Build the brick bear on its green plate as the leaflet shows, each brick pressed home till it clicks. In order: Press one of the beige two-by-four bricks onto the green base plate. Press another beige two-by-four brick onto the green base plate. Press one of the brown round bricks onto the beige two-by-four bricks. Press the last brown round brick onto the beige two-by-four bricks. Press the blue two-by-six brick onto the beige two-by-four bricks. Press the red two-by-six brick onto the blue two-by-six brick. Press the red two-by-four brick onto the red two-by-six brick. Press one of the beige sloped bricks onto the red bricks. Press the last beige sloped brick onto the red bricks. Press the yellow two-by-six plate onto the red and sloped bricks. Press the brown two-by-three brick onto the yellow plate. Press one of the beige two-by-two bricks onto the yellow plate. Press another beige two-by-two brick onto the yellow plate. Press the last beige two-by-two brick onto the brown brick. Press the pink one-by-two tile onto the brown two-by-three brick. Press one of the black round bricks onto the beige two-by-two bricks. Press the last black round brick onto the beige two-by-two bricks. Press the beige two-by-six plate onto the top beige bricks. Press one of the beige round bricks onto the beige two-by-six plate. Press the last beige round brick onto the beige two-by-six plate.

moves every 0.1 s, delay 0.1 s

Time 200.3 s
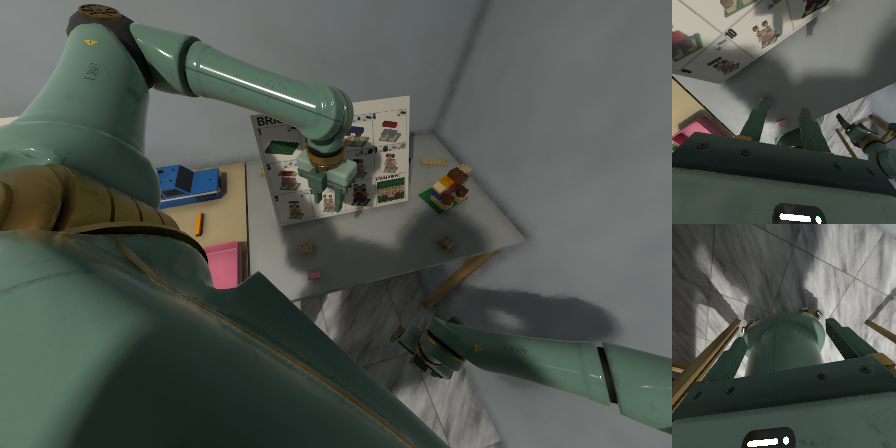C554 R554672269500600500577500436110e600567245 L497601338501600500587499452043e428528345 E540554

hold
hold
hold
hold
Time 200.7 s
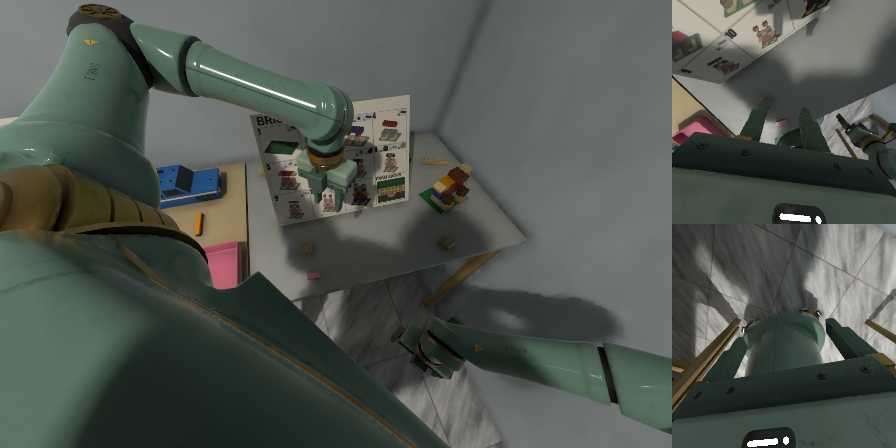C554 R553672268500600500577500436110e599567244 L497601338500600500588500452043e427528344 E540554

hold
hold
L486498499500497500508
L471497499500493500500
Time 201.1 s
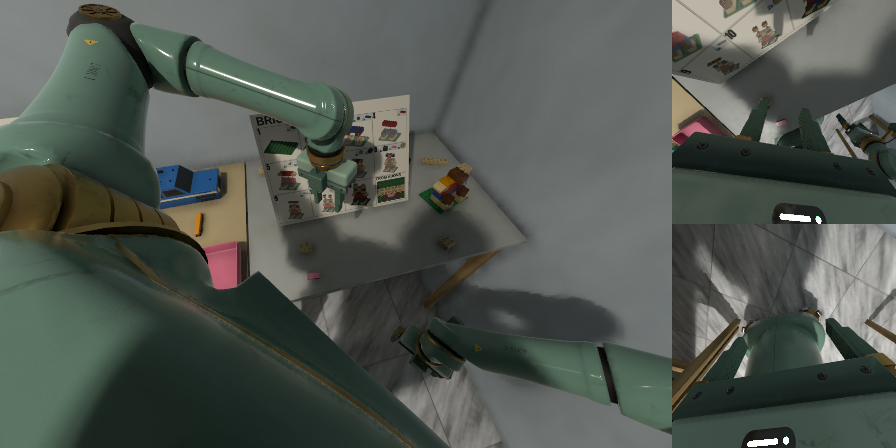C554 R553672268500600500577500436110e599567244 L497601338500600500588500452043e427528344 E540554

L456495498500490500500
L448495498500488500500
L444495501500487500500
L443496505500487501500
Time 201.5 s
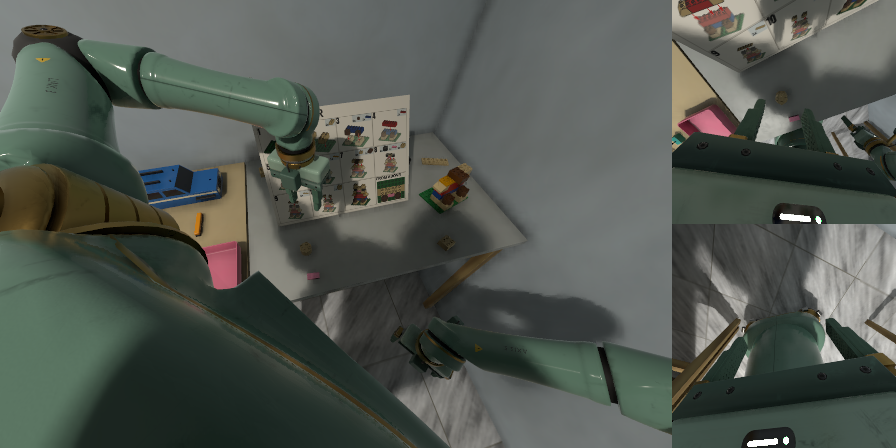C554 R553672268500600500577500436110e599567244 L481599338501600500593499463051e409532335 E540554

L444496510500487501500
L445497515499487501500
L447498521499487501500e475521460
L450499526500487501500e483518468
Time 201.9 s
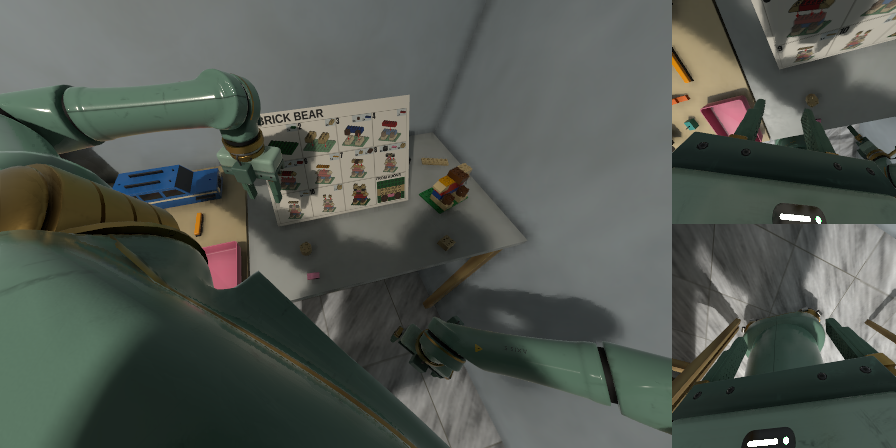C554 R553672268500600500577500436110e599567244 L458598342501600500598499481051e390542315 E540554

L454501532500487501500e490512479
L457504537500487502500e496506491
L461507542500487501500
L466510545501487501500
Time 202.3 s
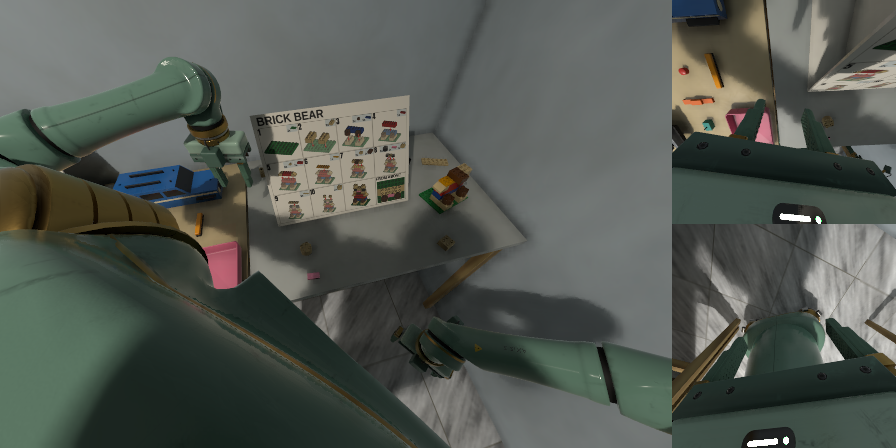C554 R553672269500600500577500436110e599567244 L441598352501600499600499498051e385548306 E540554

L472513548501487501500
L477516549501487501500e514493525
L481519551501487501500
L483519551501487501500
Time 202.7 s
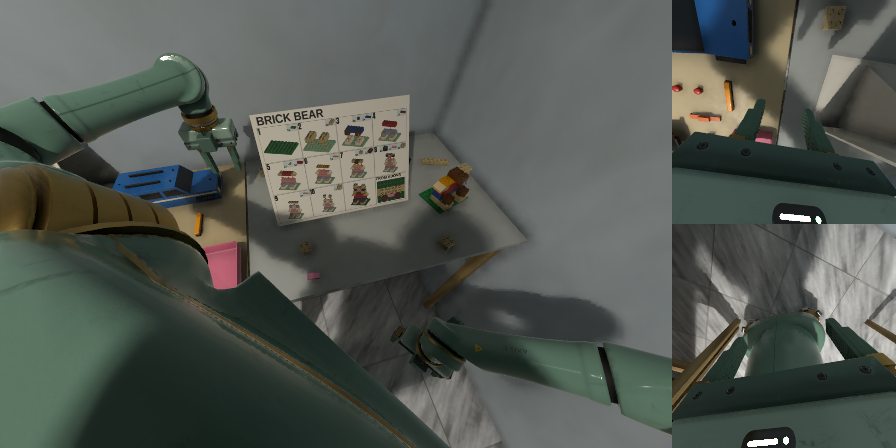C554 R553672268500600500577500436110e599567244 L426604373500600498598500519051e388546312 E540554

L486517546502489501500
L490514540502491501500
L501512532502495500500e528488527
L514512528e530495525
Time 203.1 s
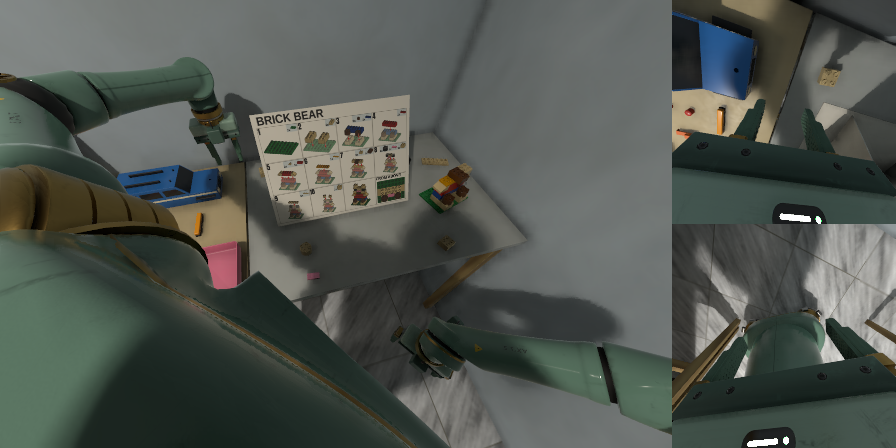C554 R553672268500600500577500436110e599567244 L421612391500600498594501534051e398539326 E540554

L526518526
L532526525
L530527520
L524524512
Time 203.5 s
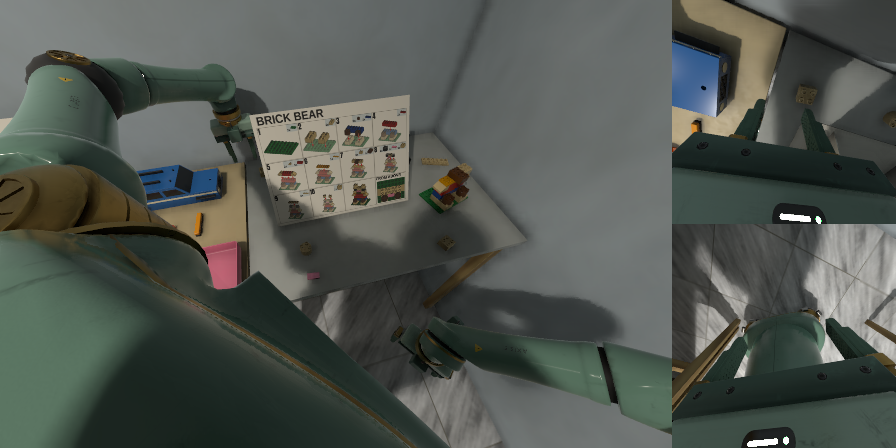C554 R553672268500600500577500436110e599567244 L429619403500600499593500536051e413538338 E540554

L516517506
L511512503
L506506502
L503502501
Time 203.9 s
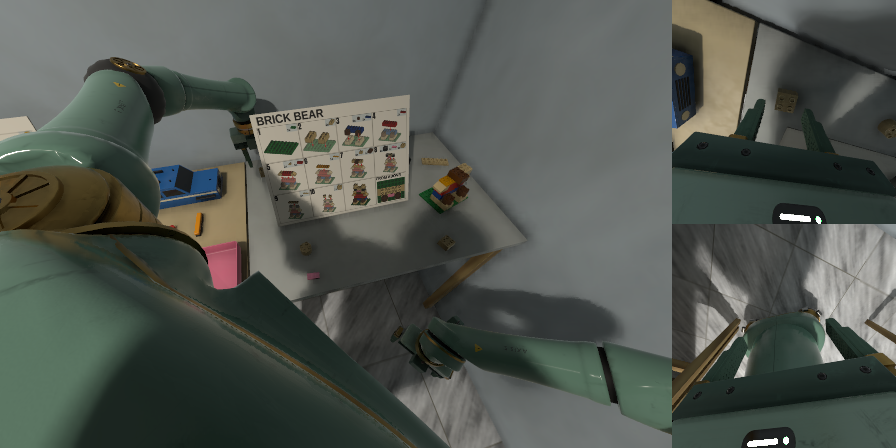C554 R553672268500600500577500436110e599567244 L436628406500600499593500536051e422542342 E540554

hold
hold
L500500500
hold
hold
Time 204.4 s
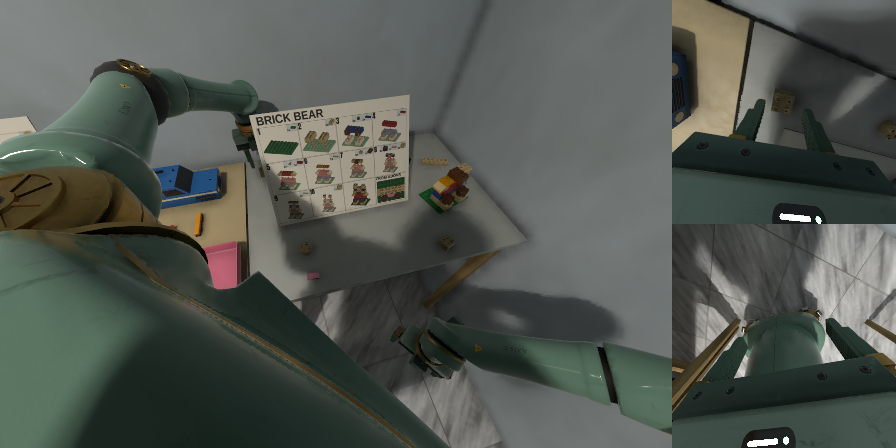C554 R553672268500600500577500436110e599567244 L437628406500600500594500535051e423542343 E540554

hold
L499507499500499500500
L498515498500498500500
L499518498
L500515499500499500500
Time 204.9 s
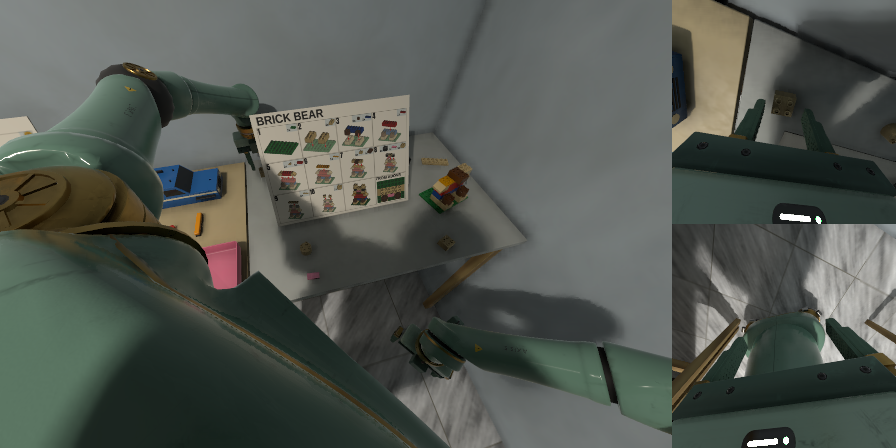C554 R553672268500600500577500436110e599567244 L437630406500600500593500536051e424544343 E540554

L500510500
L500506500
hold
hold
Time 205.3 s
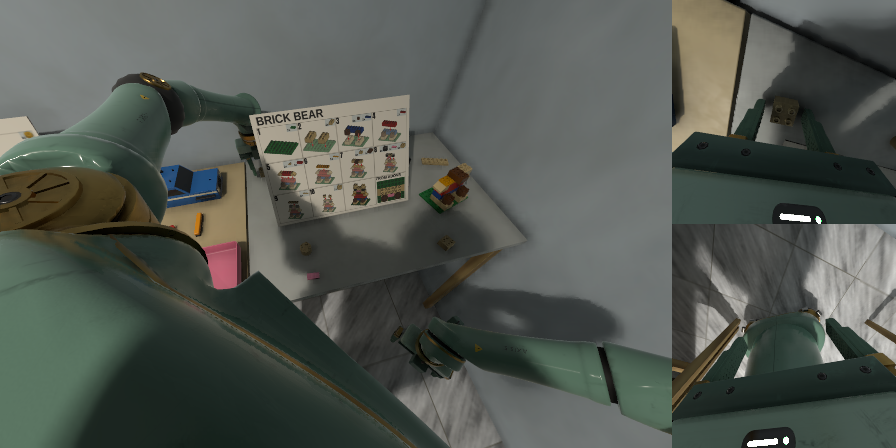C554 R553672268500600500577500436110e599567244 L437636406500600499593500537051e426547344 E540554

hold
L500500499500500500460
L500500499500500500460
L499500500500500500460
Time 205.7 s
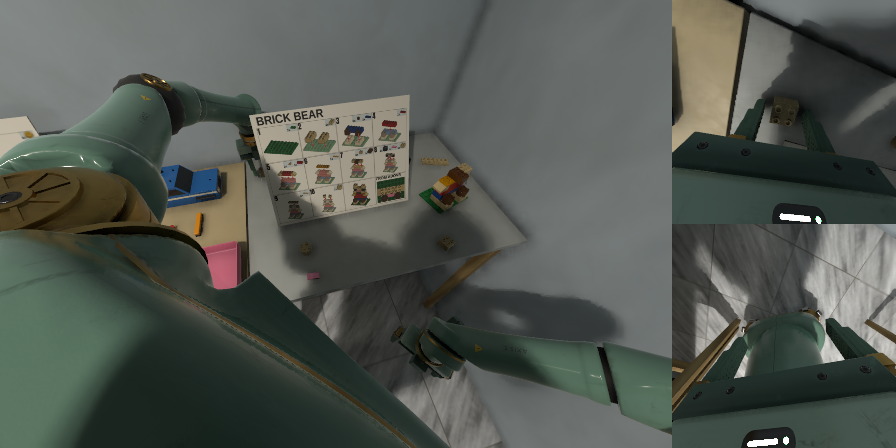C554 R553672268500600500577500436110e599567244 L437637406500600500593500537037e426547344 E540554

L499499500500500500490
L500499499500500500490
L500499499500500500490
hold
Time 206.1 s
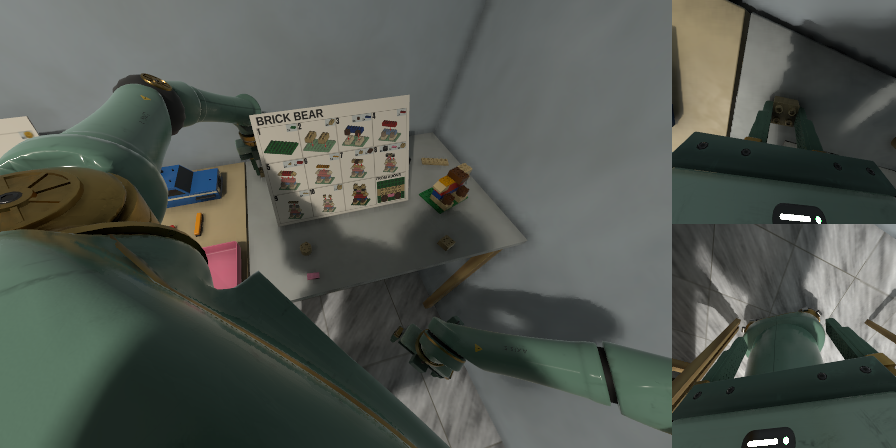C554 R553672268500600500577500436110e599567244 L437637406500600499593500537030e426547344 E540554

hold
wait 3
L500485500
L498471499
L489464496
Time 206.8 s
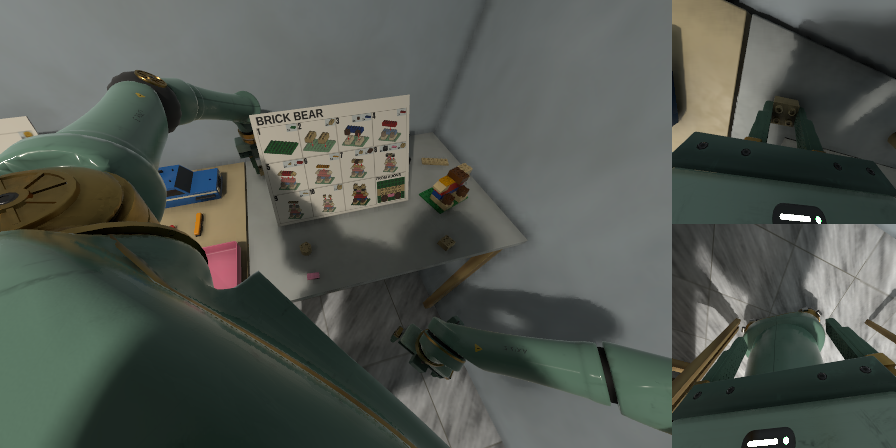C554 R553672268500600500577500436110e599567244 L437633406500600500593500537030e425546343 E540554

L479467491
L470468485
L467468479
L471475474
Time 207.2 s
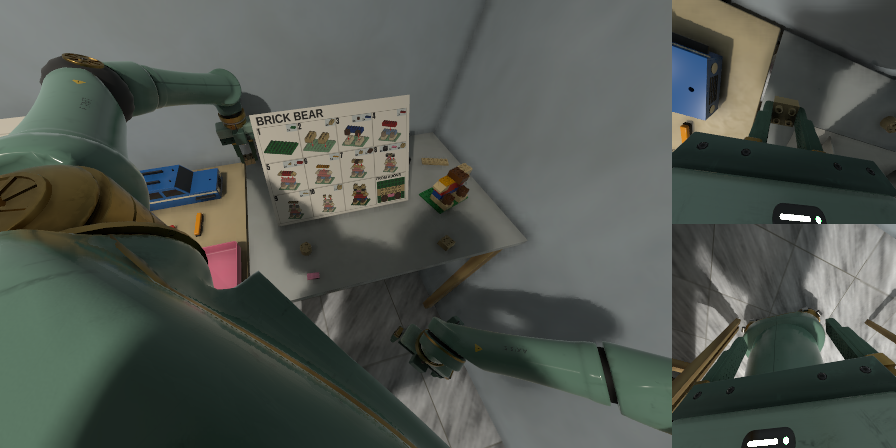C554 R553672268500600500577500436110e599567244 L428619402500600500593500537030e413539337 E540554

L477482474
L487479482
L497470491499501500500
L505460490499502500500
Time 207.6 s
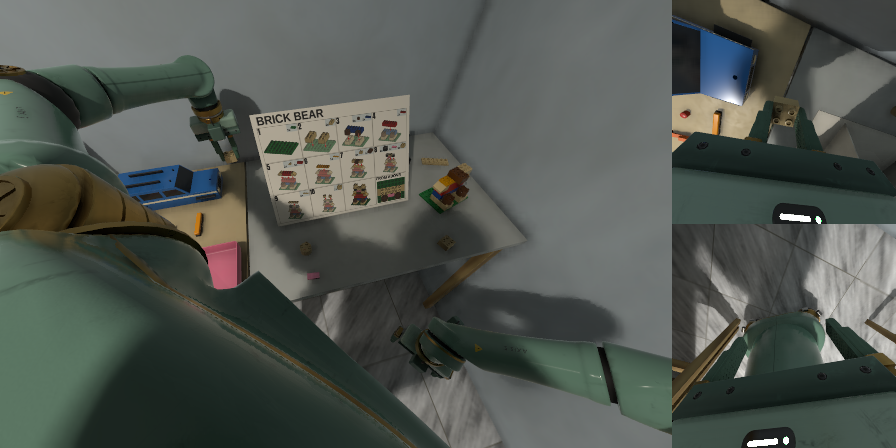C554 R553672268500600500577500436110e599567244 L420609393500600500593500537030e399538326 E540554

L511455483499502500500
L518459472499502500500
L524469464499503500500
L529483458499503500500e489505485
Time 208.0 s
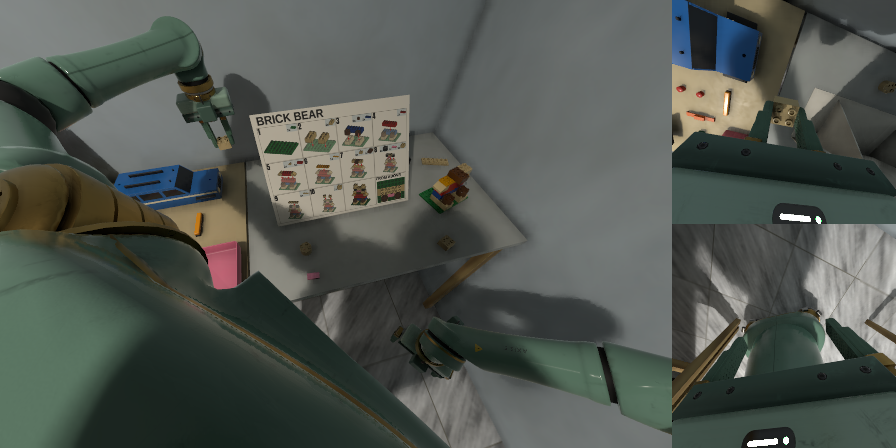C554 R553672268500600500577500436110e599567244 L424594387500600500594500535030e394538321 E540554

L531492454499502500500e490506485
L532497452499502500500e492505488
L533499452498503500500e494503491
L535500454
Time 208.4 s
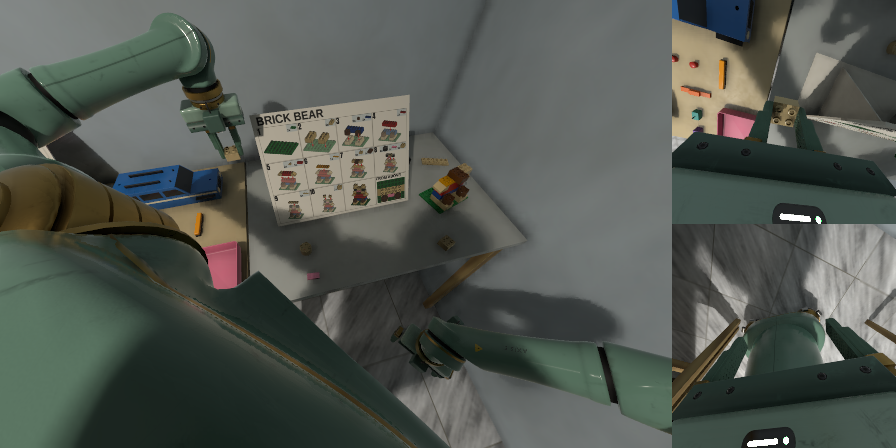C554 R553672268500600500577500436110e599567244 L436589369499600501595500532030e389541314 E540554

L538500457498502499500
L543500461499502499500
L547500467499503499500
L550500473499503500500
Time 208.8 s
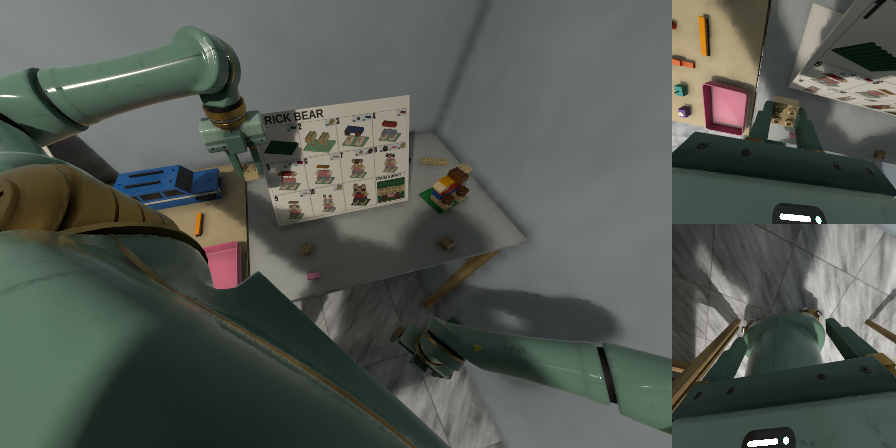C554 R553672268500600500577500436110e599567244 L455589350499600501596500528030e390539316 E540554

L553500479499503500500
L556500485499502499500
L557500490499502499500
L558500492499502499500e551486536
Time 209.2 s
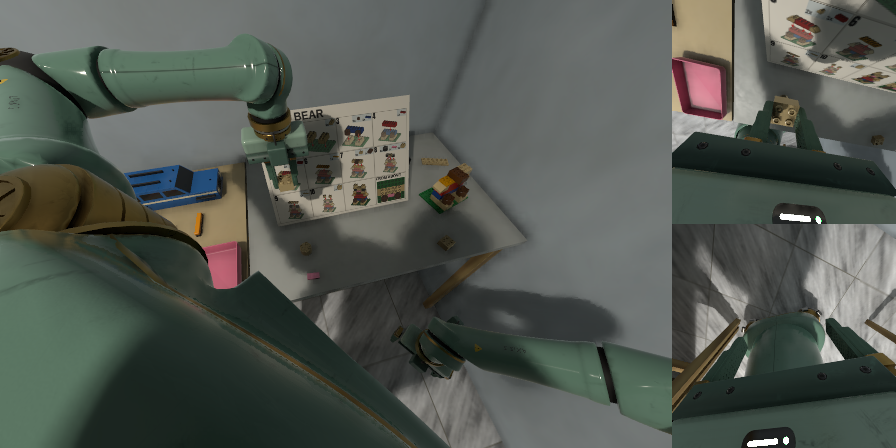C554 R553672268500600500577500436110e599567244 L476589343499600500597501525030e403535330 E540554

L557501492499503499500e555485531
L557503490500503499500
L556505488500502499500
L555508485499502499500
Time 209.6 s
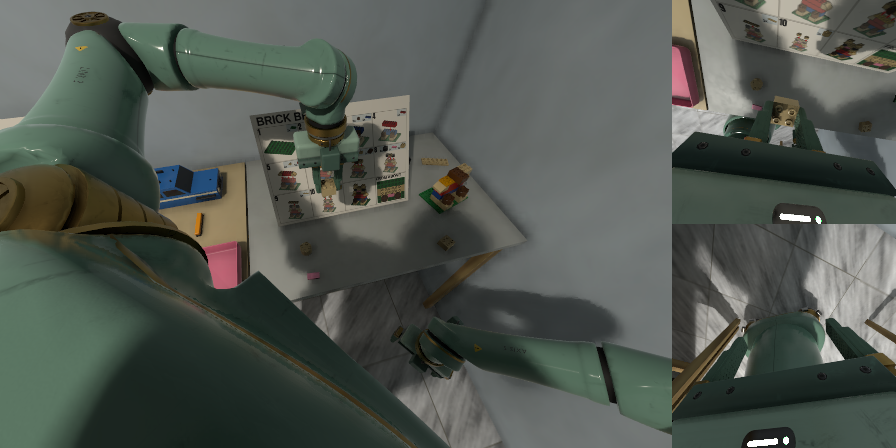C554 R553672268500600500577500436110e599567244 L500590340499600500598501521030e425530344 E540554

L554511482499502499500
L551515479500503499500
L548517477
L540517478500502499500
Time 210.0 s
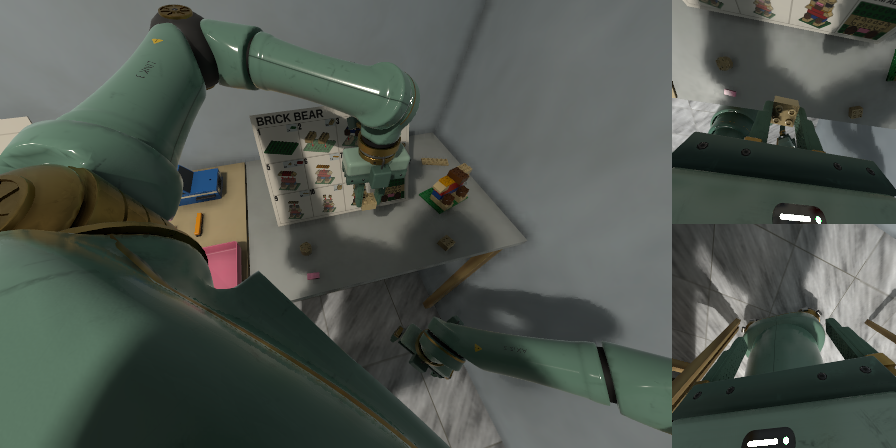C554 R553672268500600500577500436110e599567244 L519594334499600500598501519030e449529349 E540554

L532515481
L521511486499501499500
L513507490
L507504494
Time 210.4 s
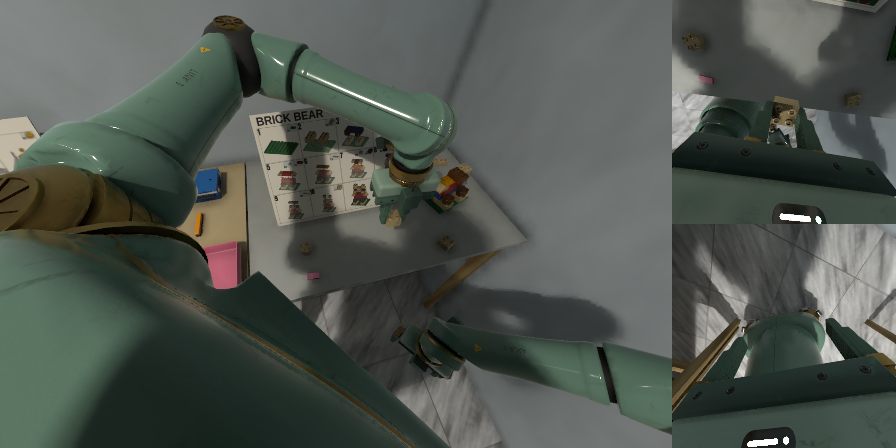C554 R553672268500600500577500436110e599567244 L532600327499600500599501517030e465532349 E540554

L504502497
hold
hold
hold
R500497500 L499497499
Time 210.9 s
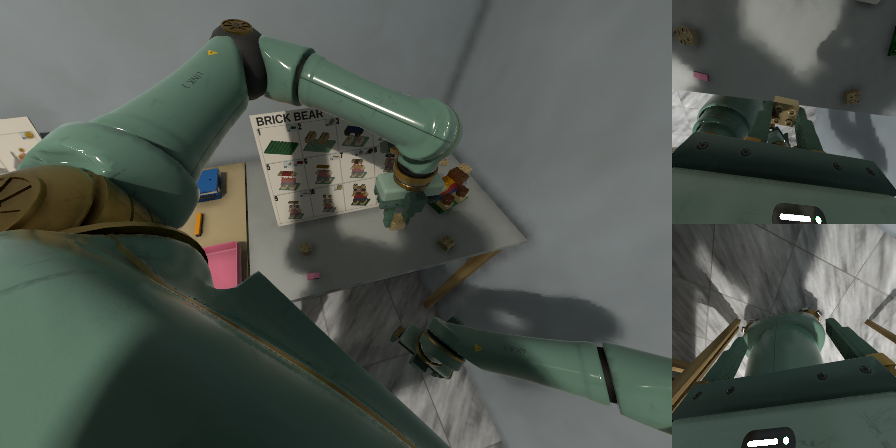C554 R553672268500600500577500436110e599567244 L534601325500600499599500517030e467533349 E540554

R500490500e499490499 L499490499e501484497
R500482500e496480498 L500481499501501500500e501471494
R500475500e495473497 L500474499e500464492
R500472499e496471497 L499471499e499464492
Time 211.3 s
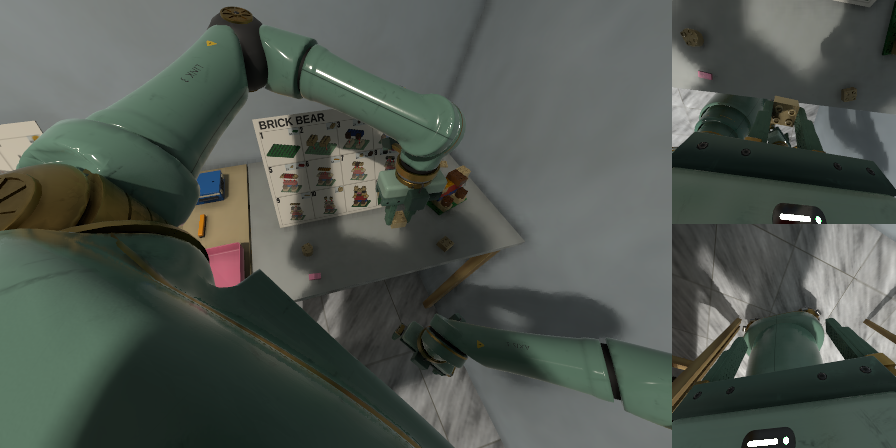C554 R554671270500600500577500436110e600567245 L535600327500600500599500516030e468531349 E540554

R500474500e497473497 L500474500e499467493
R500478500e496477497 L500478500e500472494
R499481499e495480497 L500482500e500475494
R499484499e494482496 L500485500e501477494
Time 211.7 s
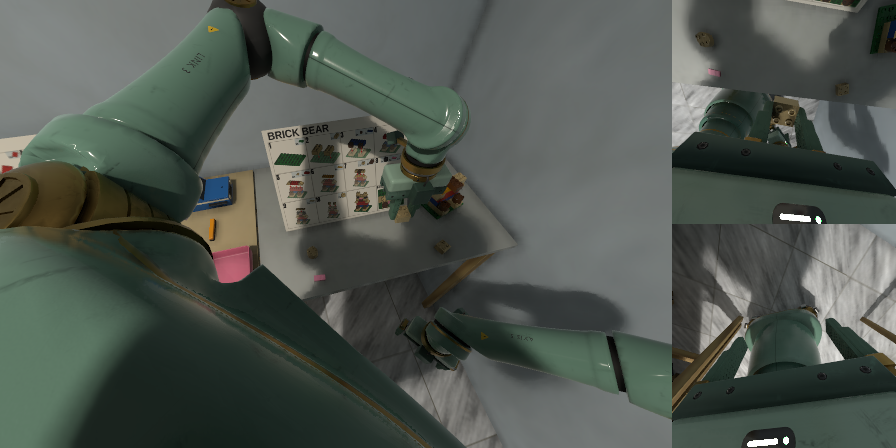C554 R557670273500600500577500436110e601565247 L538599329500600500599500516030e470526349 E540554

R499492499e494489497 L500492500e501484496
Le502494498
hold
hold
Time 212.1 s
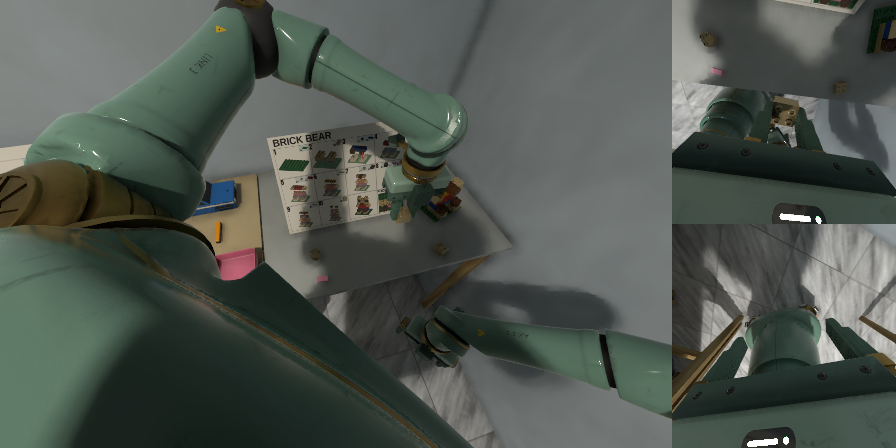C554 R558673274500600500577500436110e600565247 L539602331500600500599500516030e472525348 E540554

hold
hold
B501499500
L500500500499500500500 B504498498
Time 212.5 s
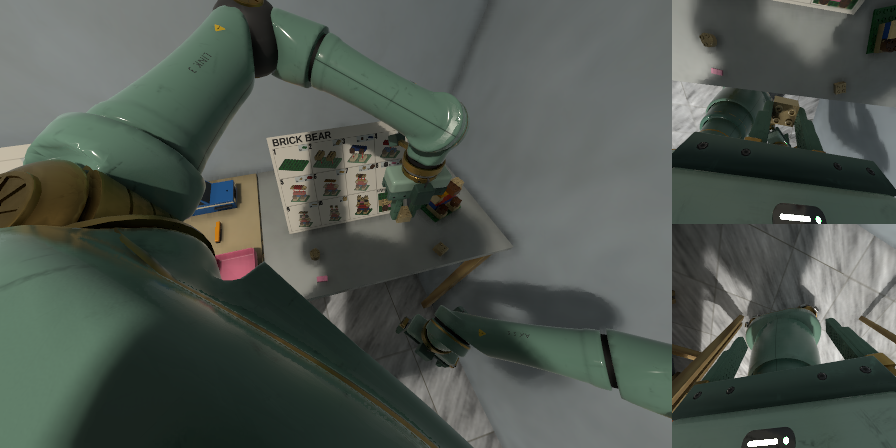C554 R558672274500600500577500436110e600565247 L539601331500600500599500516030e472525348 E540554

B509496497
B513493495
B516491494
B519490493
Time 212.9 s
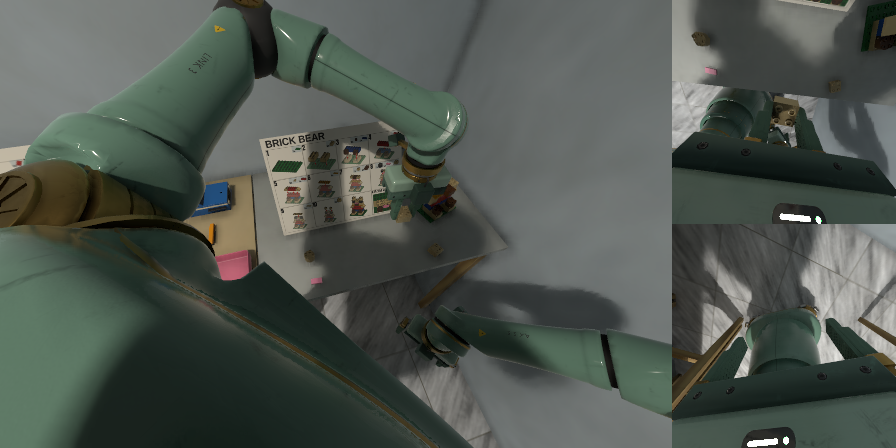C554 R558672274500600500577500436110e599565247 L539602331500600499599500516030e471525348 E540554

B522489492
B524487491
B525486490
L500499499 B526486490
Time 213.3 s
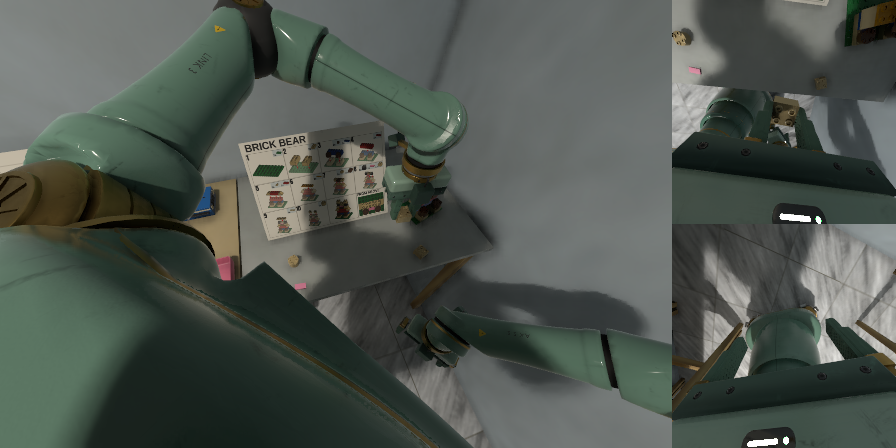C554 R558672274500600500577500436110e598565247 L539602331500600499599500516030e470525348 E540554

B526486490
B526487490
B524488491
B522488492
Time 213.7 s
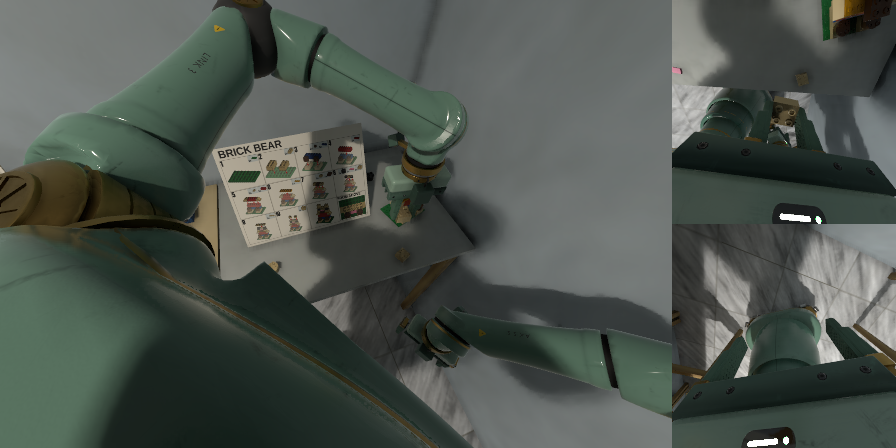C554 R558672274500600500577500436110e598565247 L539601331500600499599500516030e470525348 E540554

B520489493
B517491494
B513493495
B509495496
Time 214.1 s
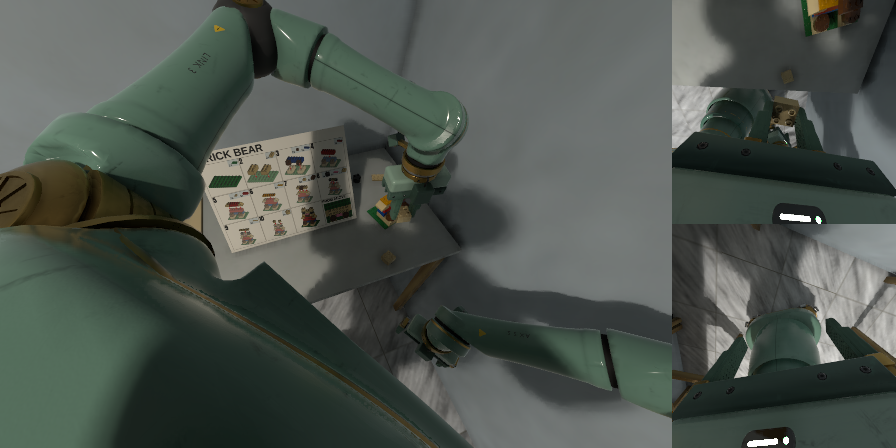C554 R557672274499600500577500436110e599565247 L539601331500600499599500516030e471525348 E540554

hold
hold
hold
hold
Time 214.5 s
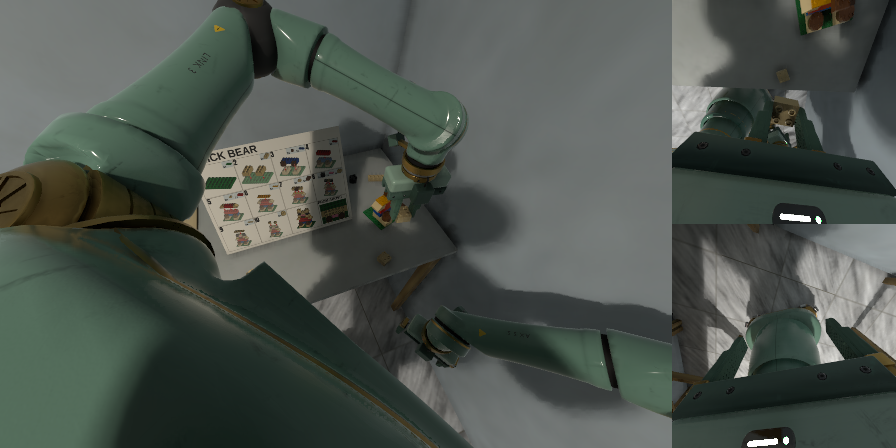C554 R557672274499600500577500436110e600565247 L539601331500600499599500516030e472525348 E540554

hold
L500502506500504500500
L499504512500509500500
L499507518500513500500
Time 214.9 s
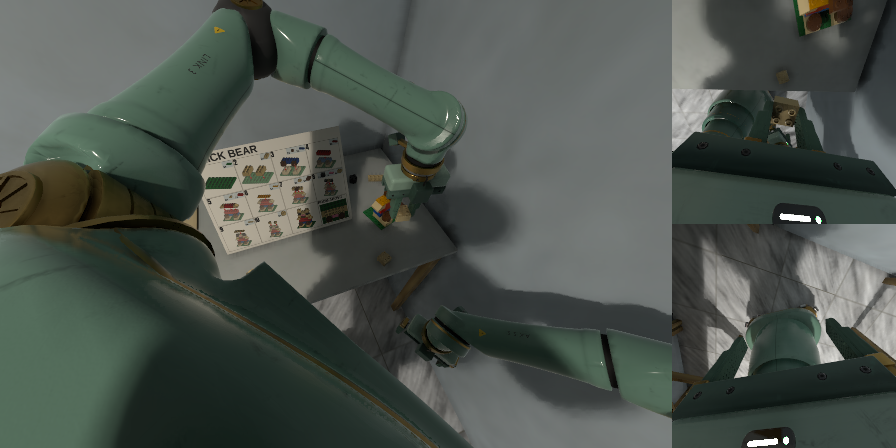C554 R558672274500600500577500436110e600565247 L539602333500600499599500512030e472525349 E540554

L500510522500516500500
L500510524500518500500
L499510524501518500500
L499511523501518499500
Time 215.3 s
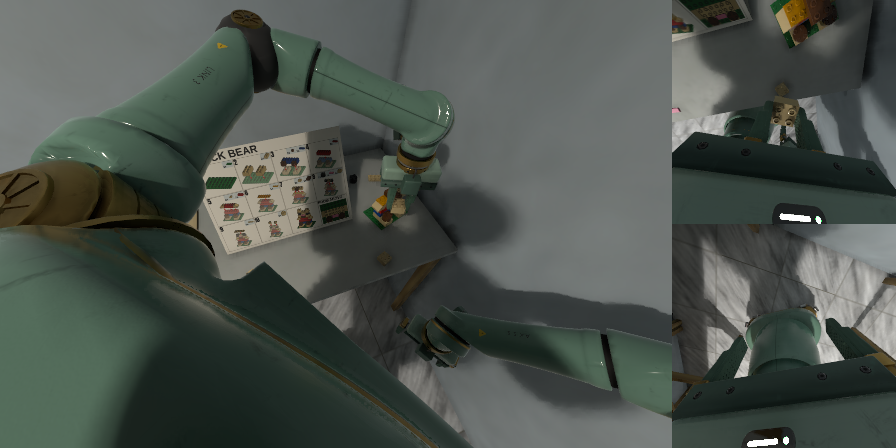C554 R557672274500600500577500436110e600565247 L539606342499600499599501488030e470530349 E540554

L500512523500517499500
L500512523500517500500
L499512523501518500500
L499512523501518500500
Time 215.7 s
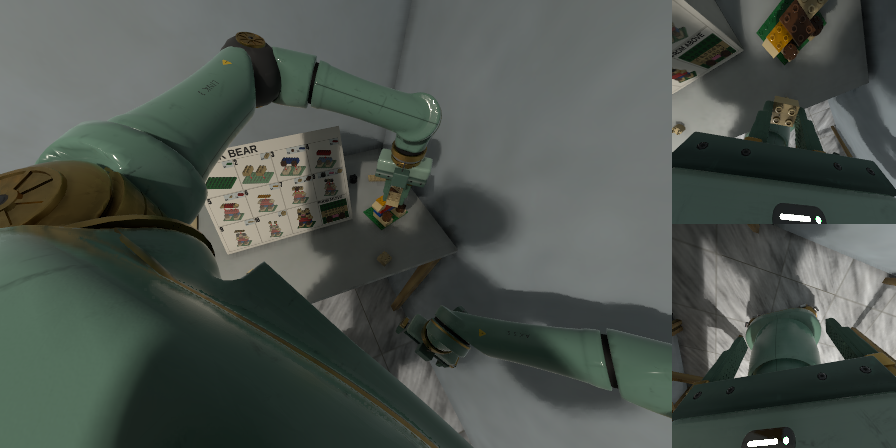C554 R558672274500600500577500436110e600565247 L539611352499600499593500463030e469536350 E540554

L499512522500517500500
L500513521500517500500
L500514521501518499500
L500514522501518499500
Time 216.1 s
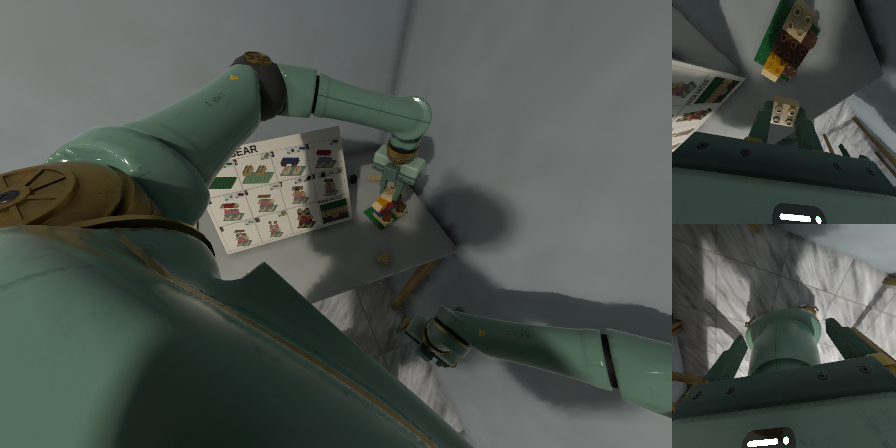C554 R558672274500600500577500436110e600565247 L538617361499600499581500441030e470542349 E540554

L499514521501517500500
L500512518500515500500
L500509514500512500500
L500506509501508500500
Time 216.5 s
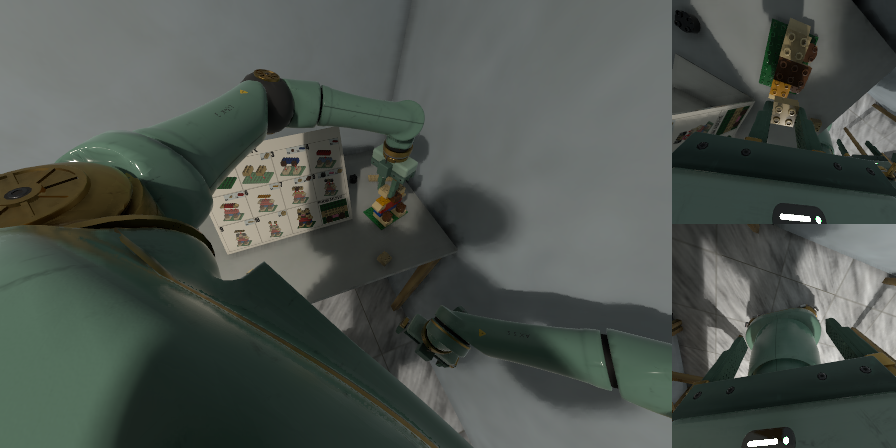C554 R558672274500600500577500436110e600565247 L538622368499600499566500425030e472547348 E540554

L500504505501505500500
L500502503
L500500501500501499500
hold
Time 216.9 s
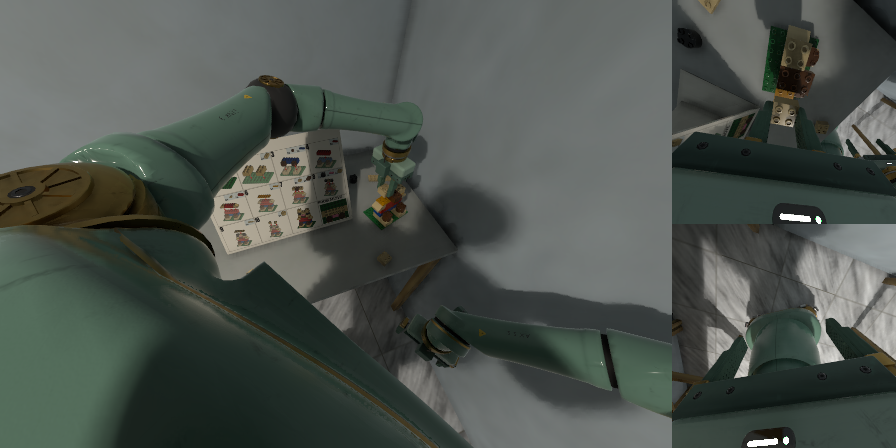C554 R558672274500600500577500436110e600565247 L538624372499600499560500420030e473549348 E540554

L499499500
hold
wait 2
L500503500500500501500
L500508500
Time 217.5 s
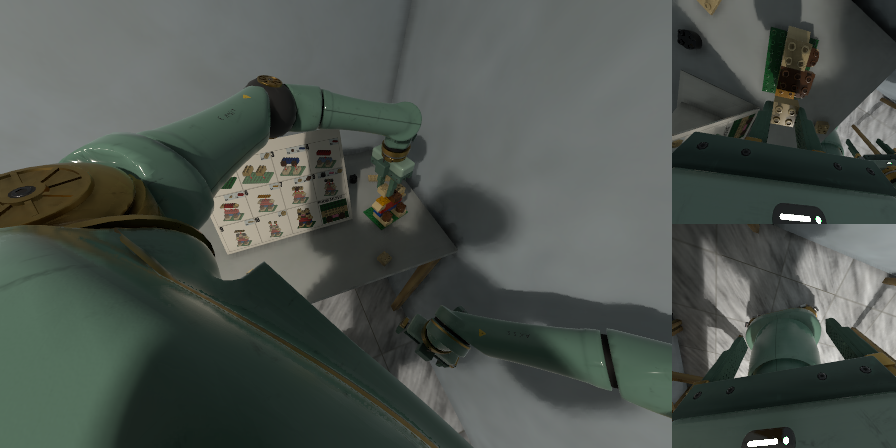C554 R558672274500600500577500436110e600565247 L538624372500600499559500420030e473549348 E540554

L500512499
L500514499
L501512500
L502507501
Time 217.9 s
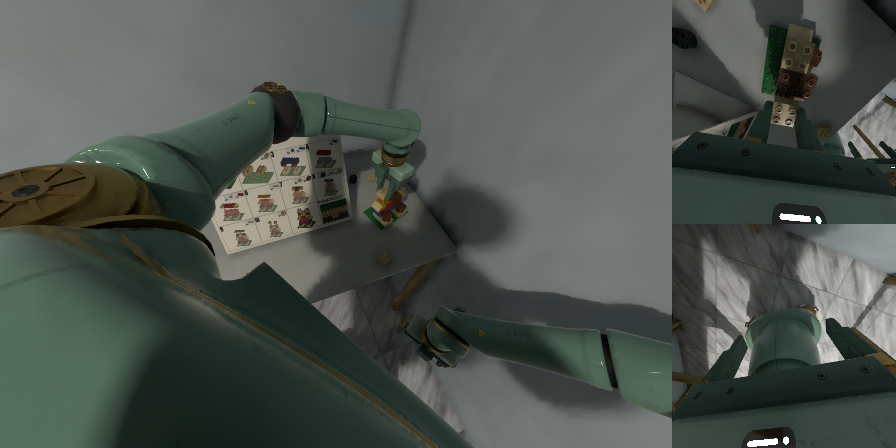C554 R558672274500600500577500436110e600565247 L538629372499600499559500420030e474552347 E540554

L501504501
L500504500
L500504500
L500503499
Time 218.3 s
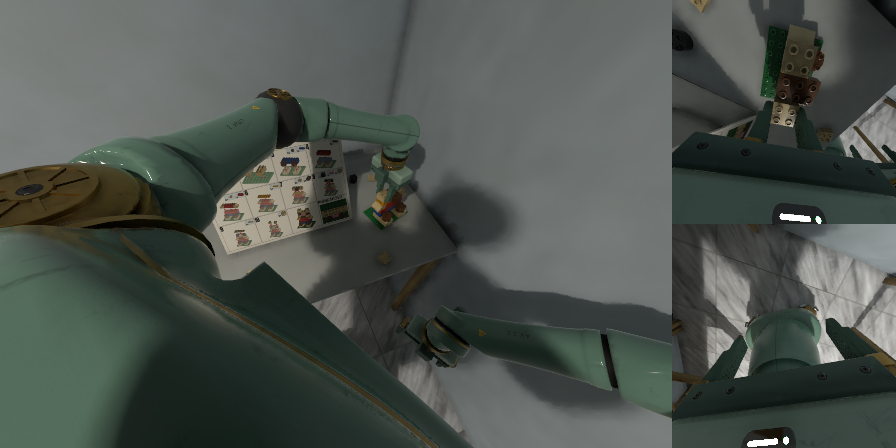C554 R558672274500600500577500436110e600565247 L538631372499600499559500420030e476553346 E540554

hold
L500501500
L500504500
L499507500
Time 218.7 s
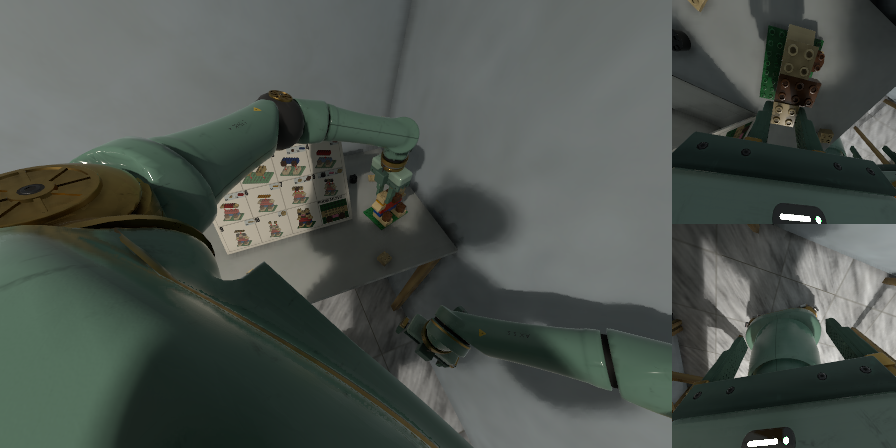C554 R558672274500600500577500436110e600565247 L539632372499600499559500420030e476554346 E540554

L499508500
hold
L499503500
L499501500
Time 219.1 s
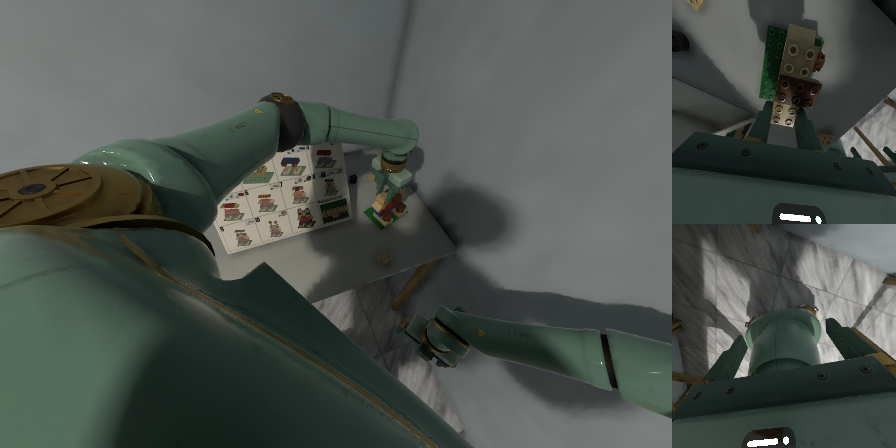C554 R558672274500600500577500436110e600565247 L539633372499600499559500420030e476555346 E540554

L499500500
hold
hold
L500500499500500500514
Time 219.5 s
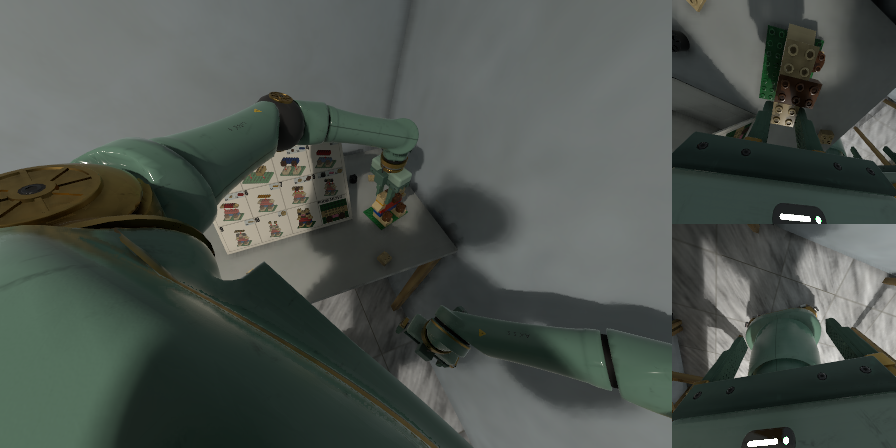C554 R558672274500600500577500436110e600565247 L539633372499600499559500420030e476555346 E540554

L500500499500500500513
hold
hold
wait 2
L500487500
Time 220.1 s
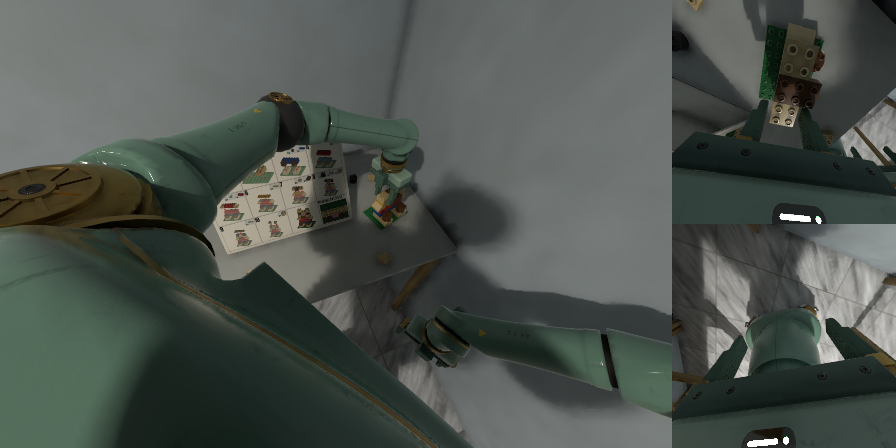C554 R558672274500600500577500436110e600565247 L539633372499600499559500420043e476555346 E540554

L500476497500500500508
L499475483500499500500
L498485467e490485506
L499493455500498500500e491488504
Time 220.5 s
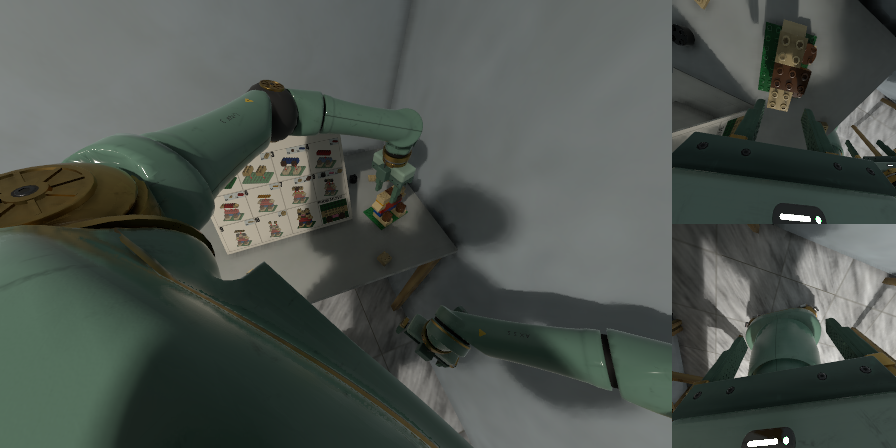C554 R558672274500600500577500436110e600565247 L539626367499600500560500420051e473551348 E540554

L499500450500497500500
L499512451499497500500
L499525455499497500500
L499534459
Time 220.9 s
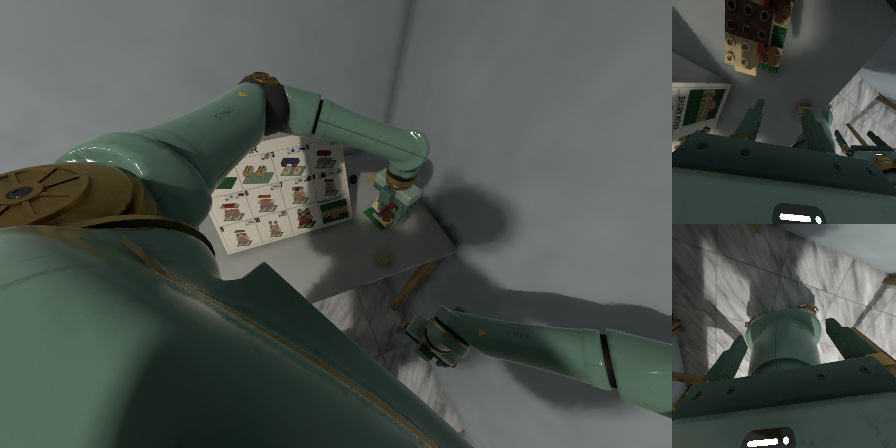C554 R558672274500600500577500436110e600565247 L539628348500600500563500422051e470548349 E540554

L499537462500498500500
L499533469500498500500
L499526476499498500500
L499518484
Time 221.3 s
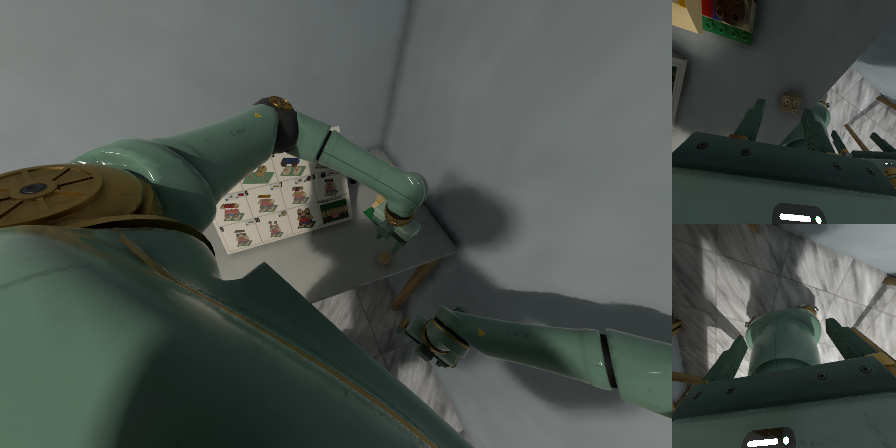C554 R558672274500600500577500436110e600565247 L538642334499600500565501424051e474556346 E540554

L499512490500499500500
L500506495
L500502497
hold
